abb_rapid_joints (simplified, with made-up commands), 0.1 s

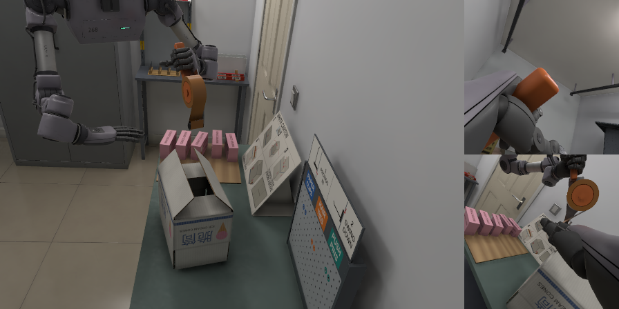R joints 24 7 93 70 -107 -69, 489 -128 1133, -3 37 -93, -9 92 37, 29, tips 56 104 74, 30 143 97, 5 153 102, -20 145 97, -44 122 85. L joints -5 37 133 136 -34 -25, 379 100 1397, -6 -100 0, -70 4 -71, 6, tips 15 -10 124, 20 -33 78, 5 -30 77, -10 -25 73, -24 -26 78. Torso joints 694. Base. Camera 1532 -371 1803, -70 48 -53, 52 85 8
T_ROB_R: MoveAbsJ [23.8,7.0,92.6,70.3,-107.2,-69.4], v10, fine, tool0;
T_ROB_R: g_MoveTo 29.0;
T_ROB_R: Set_thumb [55.9,104.1,74.1];
T_ROB_R: Set_index [30.3,142.9,97.1];
T_ROB_R: Set_middle [5.0,153.3,102.0];
T_ROB_R: Set_ring [-20.1,144.8,97.4];
T_ROB_R: Set_little [-44.2,121.8,85.5];
T_ROB_L: MoveAbsJ [-4.9,36.5,132.8,136.2,-34.1,-24.5], v10, fine, tool0;
T_ROB_L: g_MoveTo 6.2;
T_ROB_L: Set_thumb [14.6,-10.1,124.3];
T_ROB_L: Set_index [20.4,-32.8,77.9];
T_ROB_L: Set_middle [5.0,-29.8,77.3];
T_ROB_L: Set_ring [-9.8,-25.1,73.2];
T_ROB_L: Set_little [-24.2,-25.8,78.3];
Set_torso [693.8];
Set_base [0.0,0.0,0.0];

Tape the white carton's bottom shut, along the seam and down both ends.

T_ROB_R: MoveAbsJ [23.9,6.9,92.4,70.3,-107.3,-69.4], v200, fine, tool0;
T_ROB_R: g_MoveTo 29.1;
T_ROB_R: Set_thumb [55.6,104.2,74.1];
T_ROB_R: Set_index [30.4,142.9,97.0];
T_ROB_R: Set_middle [5.0,153.5,101.9];
T_ROB_R: Set_ring [-19.8,144.8,97.4];
T_ROB_R: Set_little [-44.5,121.8,85.5];
T_ROB_L: MoveAbsJ [-4.6,36.7,132.6,136.6,-34.5,-25.4], v300, fine, tool0;
T_ROB_L: g_MoveTo 6.4;
T_ROB_L: Set_thumb [14.5,-10.0,124.3];
T_ROB_L: Set_index [20.2,-33.2,74.4];
T_ROB_L: Set_middle [5.0,-30.0,70.1];
T_ROB_L: Set_ring [-9.8,-26.3,68.1];
T_ROB_L: Set_little [-24.1,-25.6,77.9];
Set_base [44.2,26.1,-2.1];
